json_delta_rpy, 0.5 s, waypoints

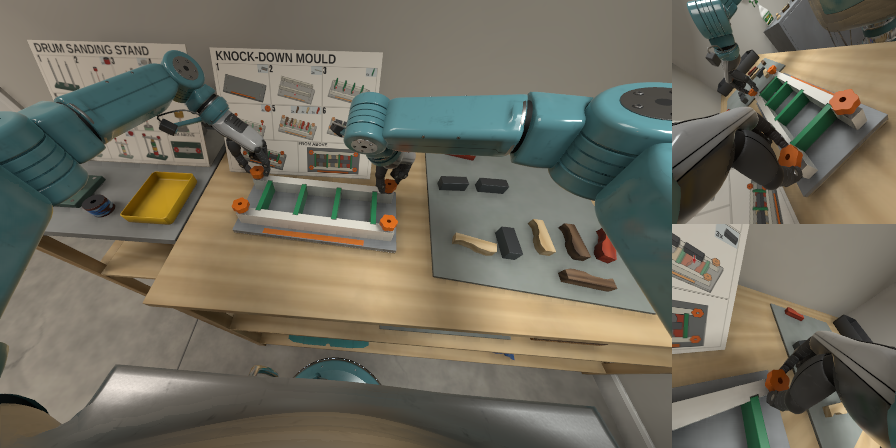R 558 -96 900, 1 0 -100, 59 -80 0, 18, tips 13 24 124, 15 69 125, 7 45 63. L 583 235 901, 0 0 -100, 17 99 0, 19, tips 15 -24 124, 15 -69 126, 7 -45 63. Base. Camera 164 5 1290, 57 4 -82, 7 -100 0

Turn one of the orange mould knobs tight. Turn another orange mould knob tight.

{"right": {"position": {"x": 0.7, "y": 0.5, "z": 0.6}, "rotation": {"roll": 0.2, "pitch": 0.7, "yaw": 44.8}, "grip": 0.25, "thumb": {"thumb_x": 0.5, "thumb_y": -4.2, "thumb_z": 0.2}, "index": {"index_x": 1.2, "index_y": 2.9, "index_z": 0.0}, "middle": {"middle_x": 0.0, "middle_y": -0.2, "middle_z": 0.1}}, "left": {"position": {"x": 1.1, "y": 2.1, "z": -0.2}, "rotation": {"roll": 0.8, "pitch": 0.0, "yaw": 45.1}, "grip": 0.26, "thumb": {"thumb_x": -0.2, "thumb_y": 4.1, "thumb_z": 0.0}, "index": {"index_x": -0.9, "index_y": -4.5, "index_z": -0.8}, "middle": {"middle_x": 0.0, "middle_y": 0.0, "middle_z": -0.1}}, "base": {"forward": -0.1, "left": -0.1, "turn_left": 0.0}}
